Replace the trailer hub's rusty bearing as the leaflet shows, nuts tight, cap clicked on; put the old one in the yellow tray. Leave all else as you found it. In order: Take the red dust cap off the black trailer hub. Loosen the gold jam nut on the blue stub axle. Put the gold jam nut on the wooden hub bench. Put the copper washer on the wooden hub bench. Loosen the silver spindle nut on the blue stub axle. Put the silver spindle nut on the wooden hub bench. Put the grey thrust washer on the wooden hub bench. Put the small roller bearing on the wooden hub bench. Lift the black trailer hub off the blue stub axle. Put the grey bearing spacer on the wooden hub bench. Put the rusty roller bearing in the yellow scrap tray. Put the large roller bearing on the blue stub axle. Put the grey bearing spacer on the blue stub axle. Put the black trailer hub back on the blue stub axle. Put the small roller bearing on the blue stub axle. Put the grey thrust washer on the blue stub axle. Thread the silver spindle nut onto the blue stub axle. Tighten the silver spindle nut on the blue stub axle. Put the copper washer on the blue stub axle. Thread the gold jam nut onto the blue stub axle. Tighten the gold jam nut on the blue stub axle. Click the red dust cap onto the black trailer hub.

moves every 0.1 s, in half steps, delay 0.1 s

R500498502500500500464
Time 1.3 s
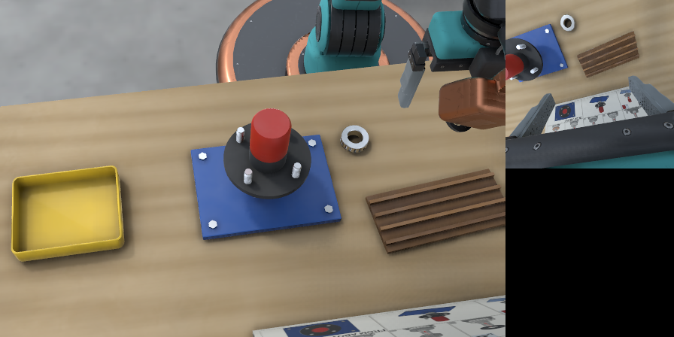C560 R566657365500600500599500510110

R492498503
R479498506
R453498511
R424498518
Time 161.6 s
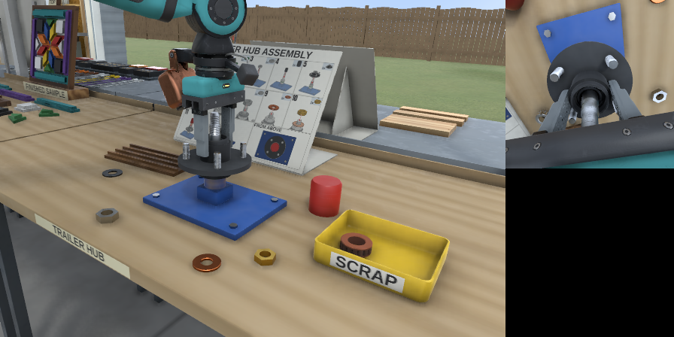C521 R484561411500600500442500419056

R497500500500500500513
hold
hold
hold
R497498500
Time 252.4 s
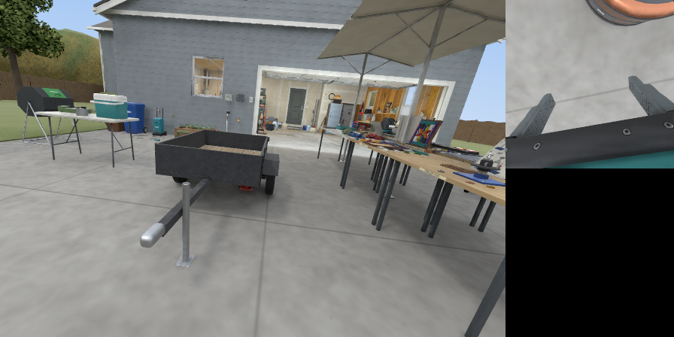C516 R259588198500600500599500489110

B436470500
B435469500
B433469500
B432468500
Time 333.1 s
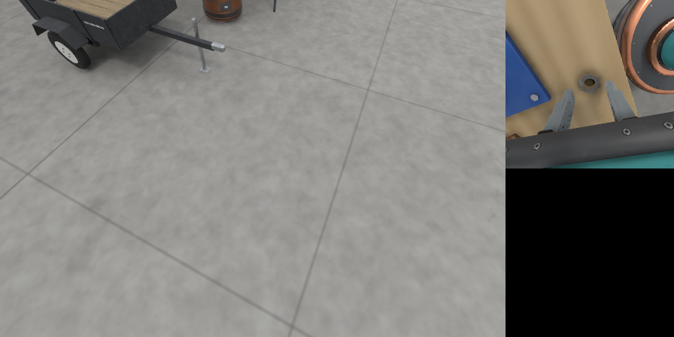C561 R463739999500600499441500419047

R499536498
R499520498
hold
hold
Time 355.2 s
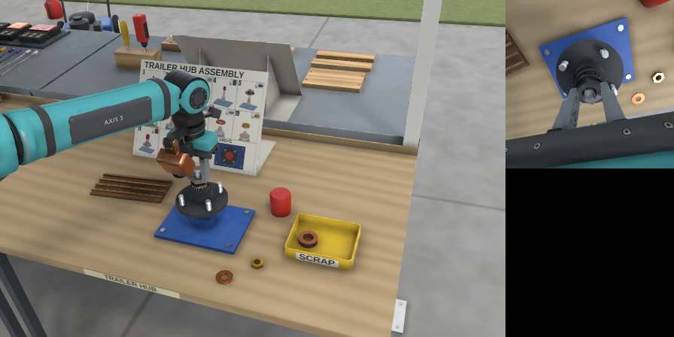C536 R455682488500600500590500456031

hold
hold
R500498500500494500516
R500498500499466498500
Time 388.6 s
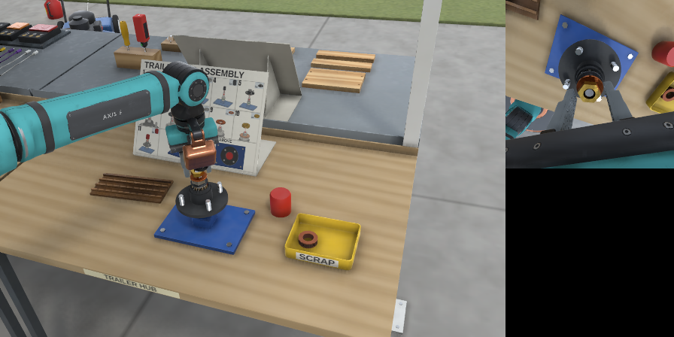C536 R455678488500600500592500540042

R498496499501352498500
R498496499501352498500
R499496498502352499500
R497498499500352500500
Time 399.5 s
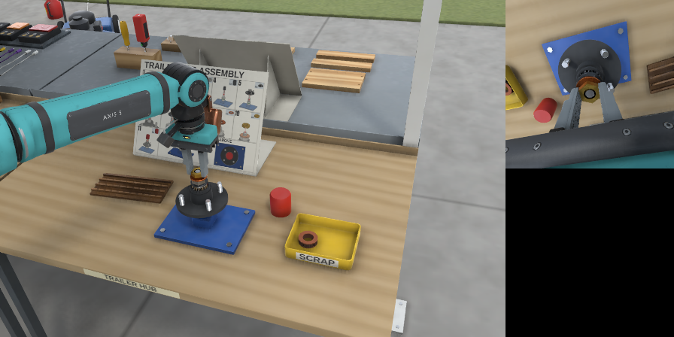C536 R455678488500600500410500543027

R500498500502652499500
R500498500500652500500
R500498500500650500500
R500498500501650498500
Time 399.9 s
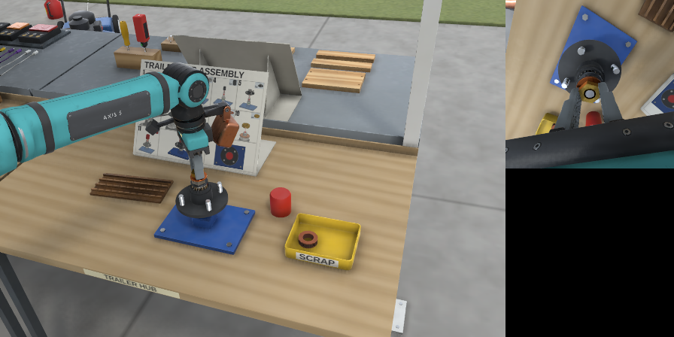C536 R455678488499600500471500596027

R500498500500650498500
R500498500500650498500
R500498500500650500500
R499498498500650500500
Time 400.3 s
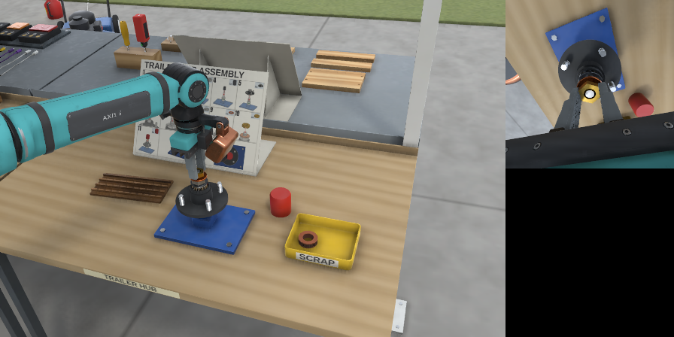C536 R455678488500600500551500586027

R499498498500650500500
R498498499498650499500
R498498499498650499500
R499498497500650500500
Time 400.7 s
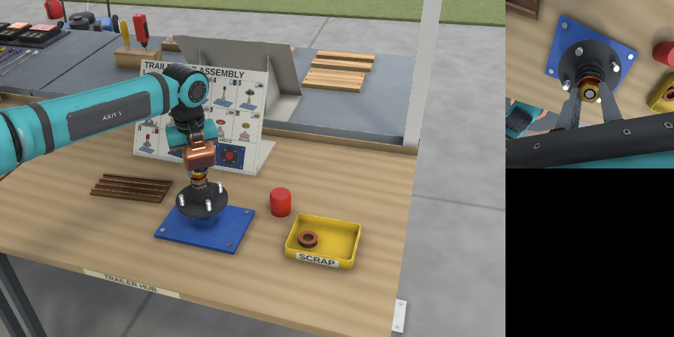C536 R455679488500600500598500520027

R500498498500640500500
R500498498500600500500
hold
hold
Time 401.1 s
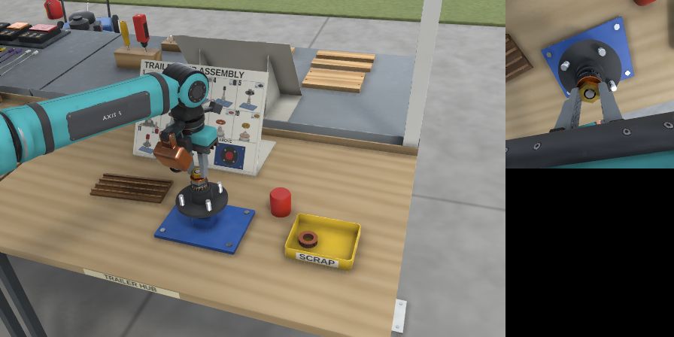C536 R455679488500600500588500452027

R499498498500506500500
hold
hold
R499498498500494500515
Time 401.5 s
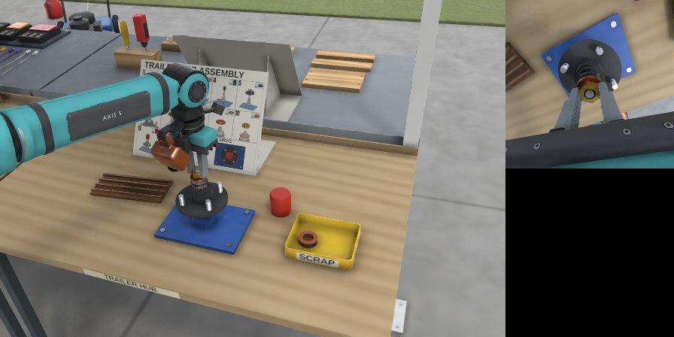C536 R455679488500600500585500448027

R499496498500468500500
R499496498500434500500
R497496499500398500500
R497498499500374500500
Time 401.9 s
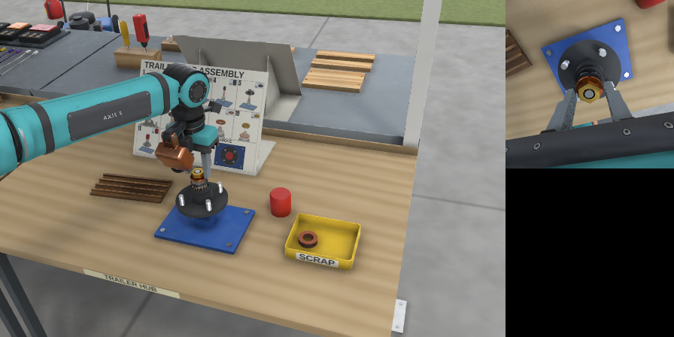C536 R455678488500600500594500466042

R498498499500360500500
R498498498500354498500
R498498500500352498500
R498498499501352498500
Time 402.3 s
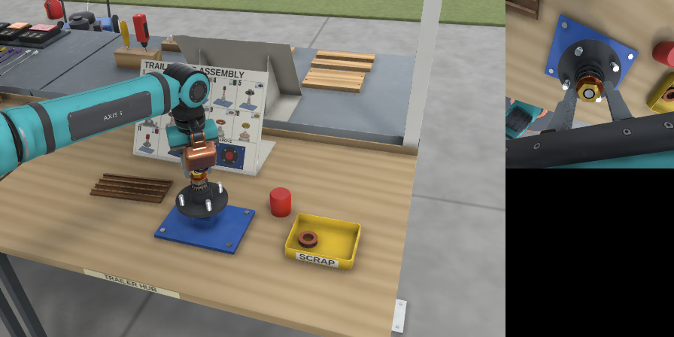C536 R455679488500600500592500540042

R498498499500352500500
R498498499500352500500
R496496498500352500500
R497496499500354500500
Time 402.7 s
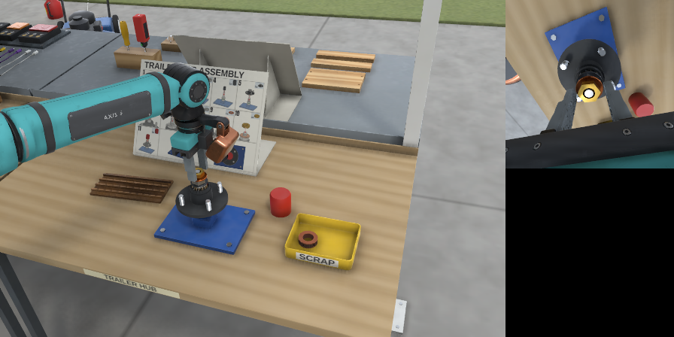C536 R455679488500600500533500594042

R498496499500354500500
R498498498500354500500
R498498498502352500500
R498498499502352501500
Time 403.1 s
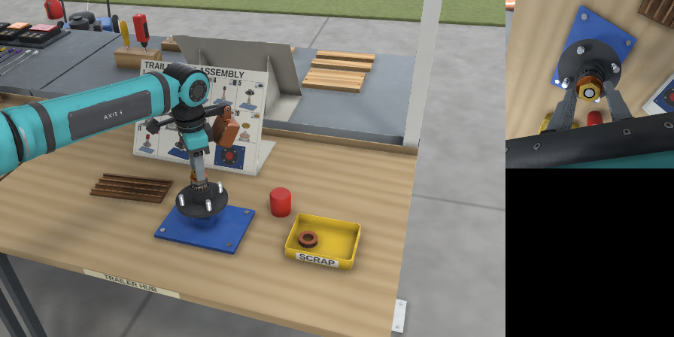C536 R455678489500600499454500589042

R498498499502352501500
R499498499500352500500
R499498498500352500500
R497498499500352500500
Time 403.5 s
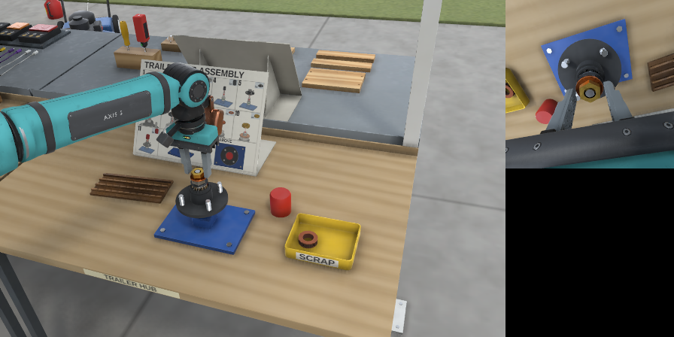C536 R455679489500600500404500527042

R498498498500354500500
R498498498500354500500
R499496498500354500500
R498496499500352500500
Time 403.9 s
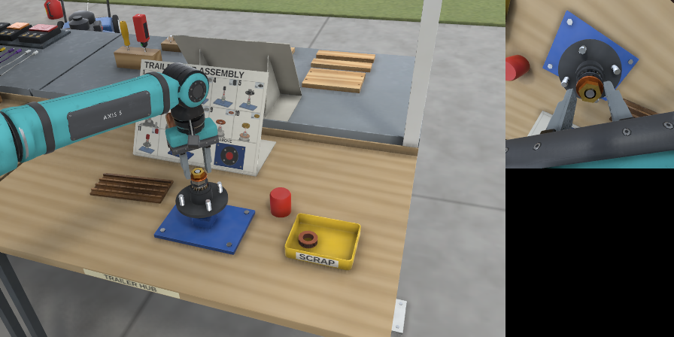C536 R455679488500600500414500449042

R498496499500352500500
R497498500500354500500
R497498499500390500500
R497498499500434500500
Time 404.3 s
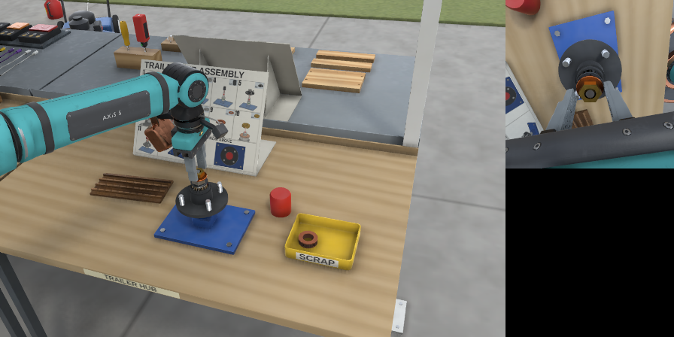C536 R455678488500600500478500402042

hold
hold
hold
hold
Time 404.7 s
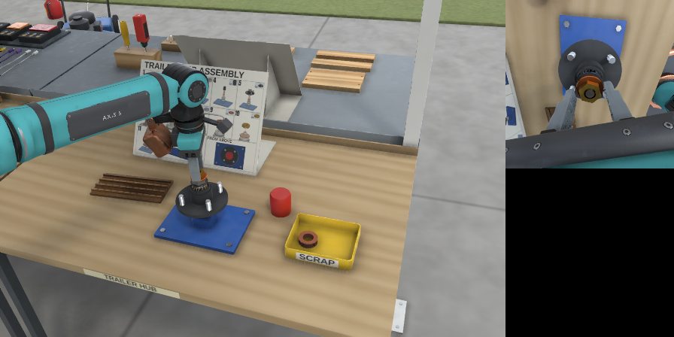C536 R455678488500600500497500400042

R498498498500500500460
R498498498500500500460
R498498498500500500468
hold
R498498500500518500500
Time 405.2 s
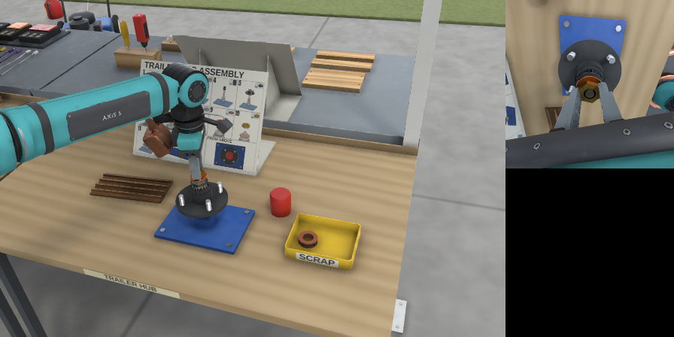C536 R455678488500600500497500400027

R498498500500560500500
R498498500500604500500
R498498498500632500500
R498498499500644500500
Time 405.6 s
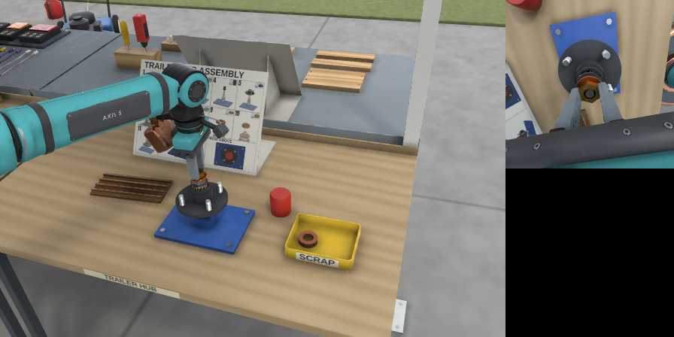C536 R455679488500600500464500407027

R499498498500648500500
R499498498500650500500
R498498499500650500500
R498498499500650500500
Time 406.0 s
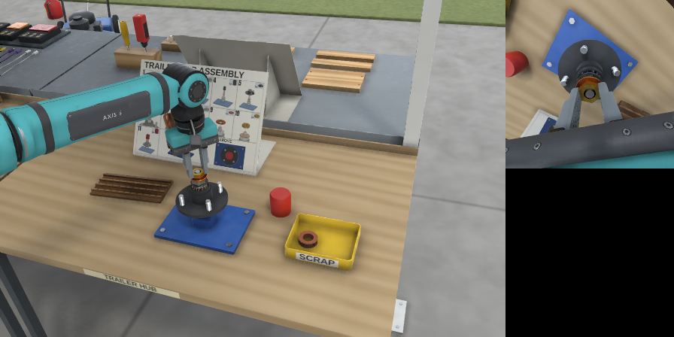C536 R455679488500600500407500462027

R498498499500650500500
R498498500500650500500
R500498500500650500500
R500498500500650500500
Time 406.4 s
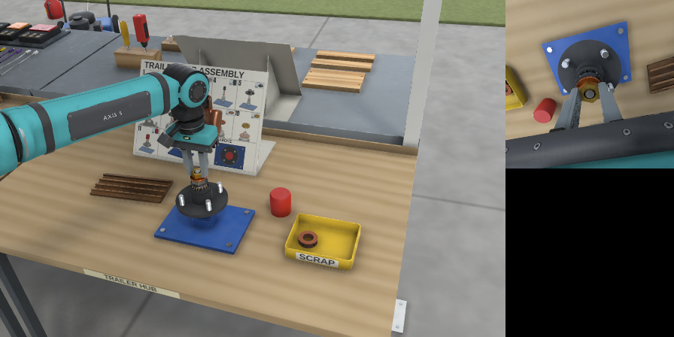C536 R455679488500600500410500543027

R500498500500652500500
R500498500501652499500
R500498500501650498500
R500498500501650498500
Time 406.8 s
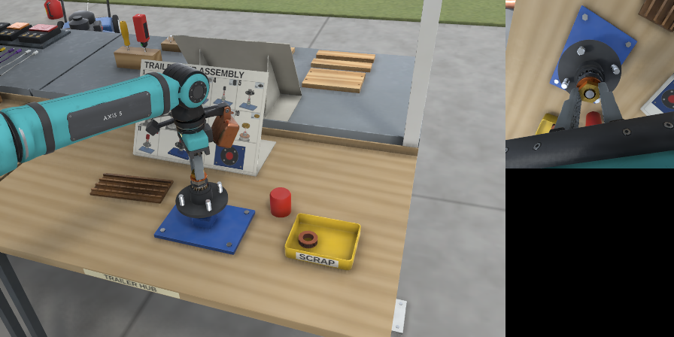C536 R455679488499600500471500596027

R500498500500650500500
R500498500500650500500
R500498498500650500500
R499498498499650498500
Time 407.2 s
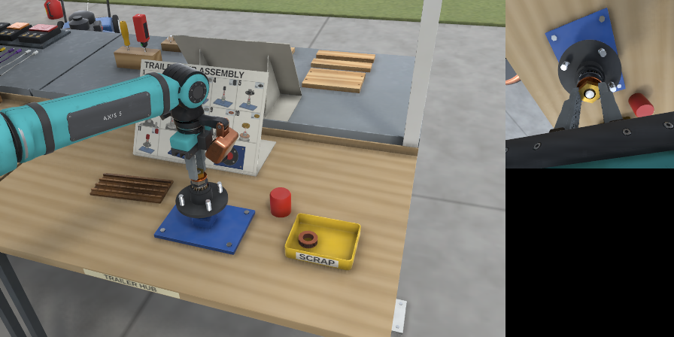C536 R455679488500600500551500586027

R499498498499650498500
R498498499500650500500
R498498499500650500500
R501498498500650500500
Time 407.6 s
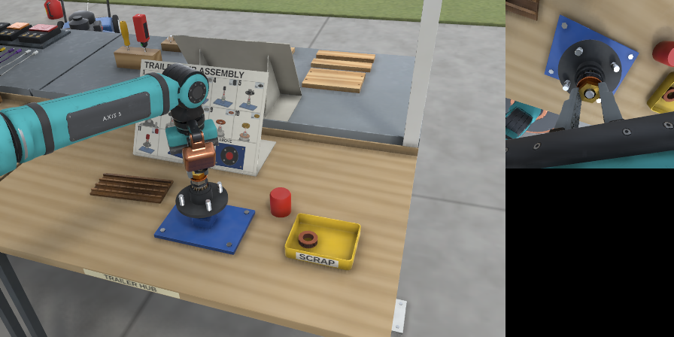C536 R455679488500600500598500520027

R500498498500640500500
R500498498498600500500
hold
hold
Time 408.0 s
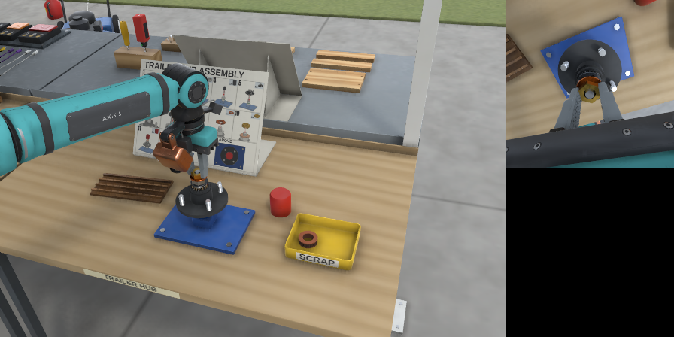C536 R455679488500600500588500452027

R499498498500506500500
hold
hold
R499498498500494500515
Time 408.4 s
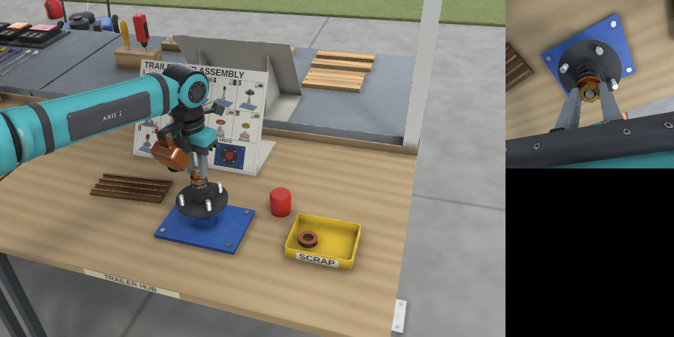C536 R455679488500600500585500447027

R499498498500466500500
R499498498500432500500
R497496499500398500500
R497496499500374500500
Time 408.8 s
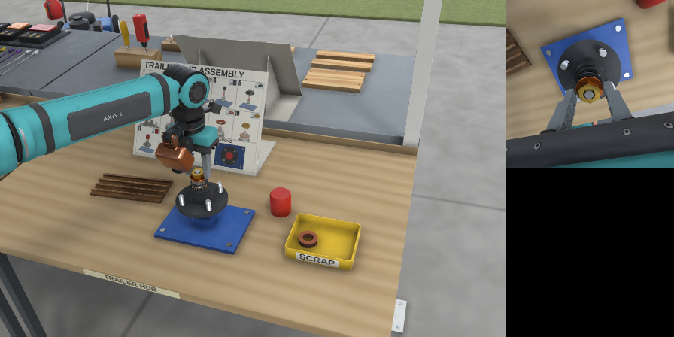C536 R455679488500600500594500466042

R498496499500360500500
R498498498500354500500
R498498500500354500500
R498498499500354500500
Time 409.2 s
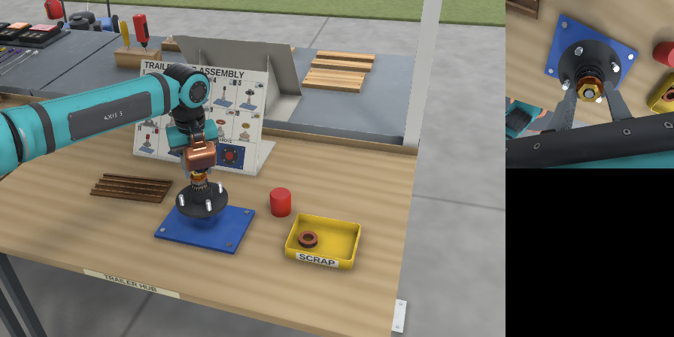C536 R455679488500600500591500540042

R498498499501352498500
R497498497501352498500
R498498497502352499500
R497498499500352500500
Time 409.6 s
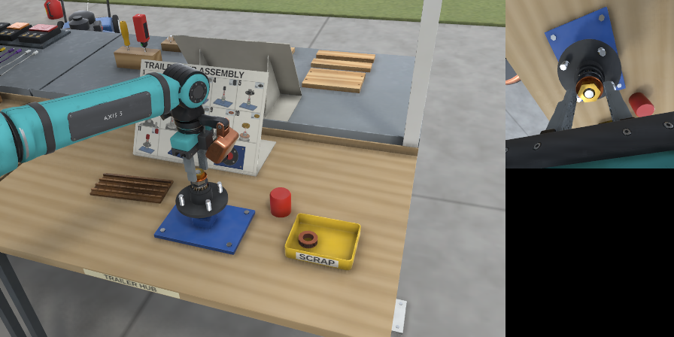C536 R455679488500600500533500594042

R498498499500352500500
R498498500500352500500
R498496498500354500500
R498496499500354500500
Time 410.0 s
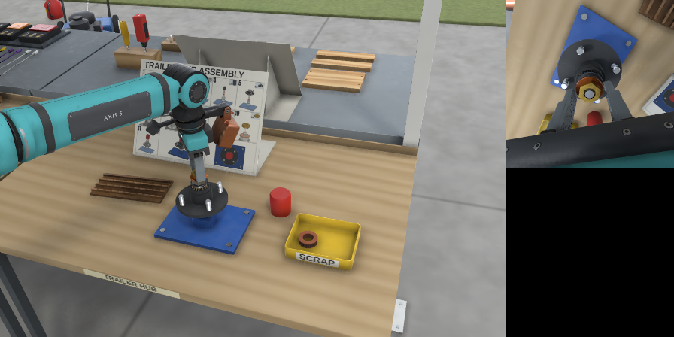C536 R455679488500600500454500589042

R498496499500354500500
R499498499501352501500
R499498498501352502500
R499498498500352500500
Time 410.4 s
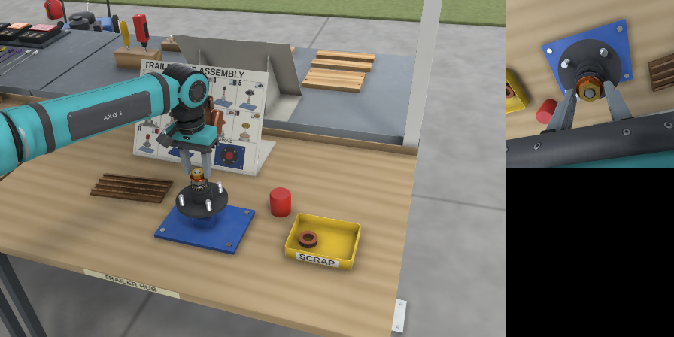C536 R455679488500600500404500527042

R498498498500352500500
R498498498500352500500
R498498500500352500500
R498498499500354500500
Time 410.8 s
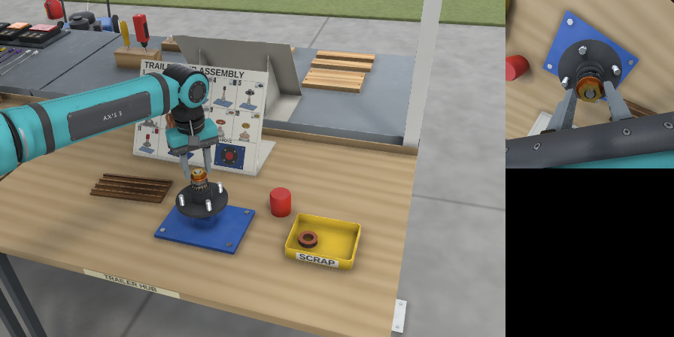C536 R455679488500600500414500448042

R498496499500354500500
R499496498500356500500
R497496499500388500500
R497498499
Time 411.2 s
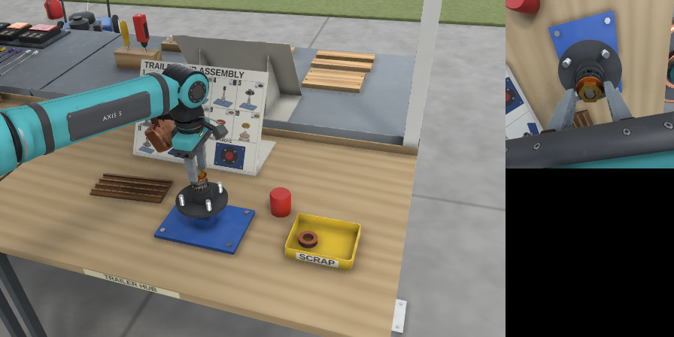C536 R455679488500600500478500403042

R498498498500472500500
hold
hold
hold
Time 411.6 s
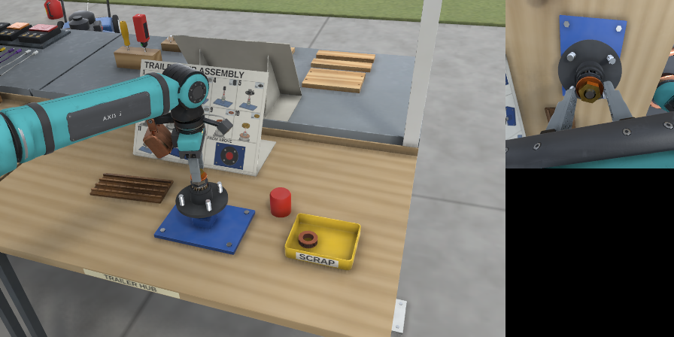C536 R455679488500600500498500400042

R498498500500500500460
R498498500500500500460
R498498500500500500462
hold
R498498500500518500500
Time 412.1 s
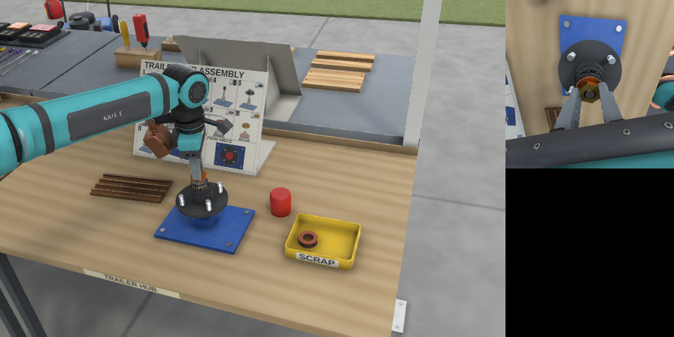C536 R455679488500600500498500400027

R498498500500560500500
R498498500500604500500
R498498498500634500500
R498498499500646500500
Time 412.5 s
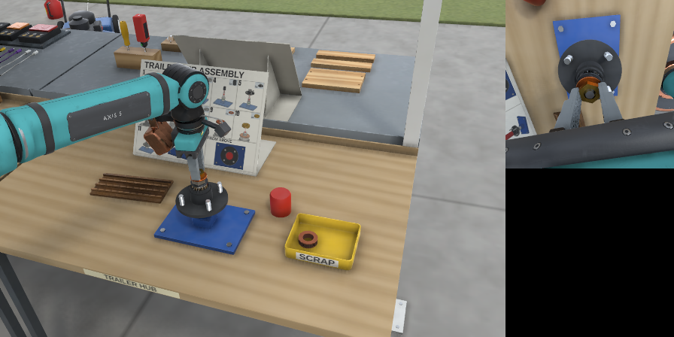C536 R455679488500600500474500404027

R497498499500650500500
R497498500500650500500
R497498500500650500500
R497498501500650500500
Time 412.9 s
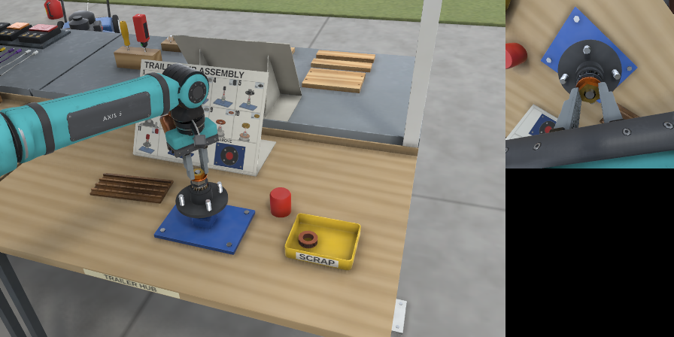C536 R455679488500600500412500453027

R498498501500650500500
R498498500500650500500
R498498500500650500500
R500498500500650500500
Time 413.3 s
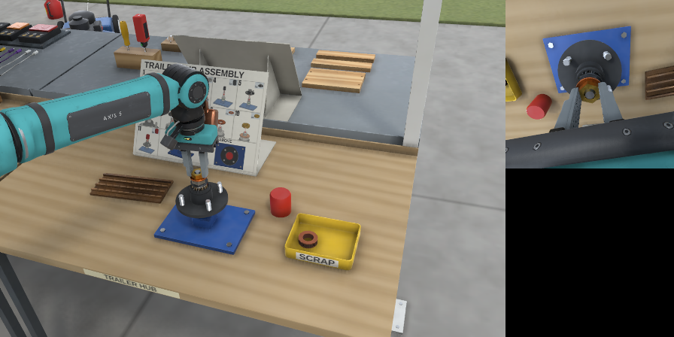C536 R455679488500600500405500533027

R500498500500650500500
R500498500500650500500
R500498500500650500500
R500498500500652500500
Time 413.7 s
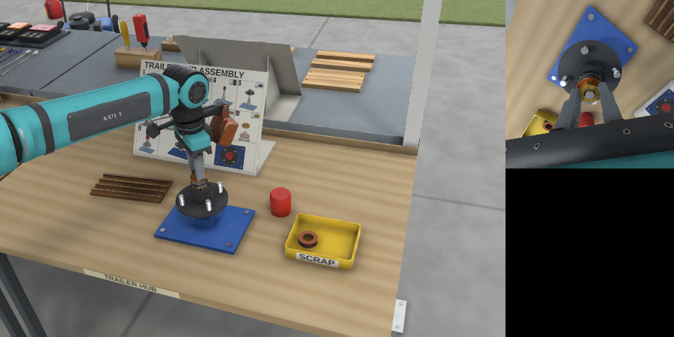C536 R455679488500600500460500592027

R500498500500652500500
R500498500500650500500
R500498500500650500500
R499498498500650500500
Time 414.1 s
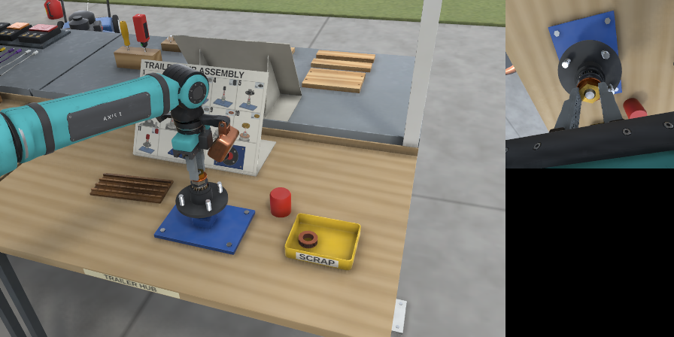C536 R455679488500600500541500591027

R499498498500648500500
R500498497500638500500
R499498497500622500500
R499498497498606499500
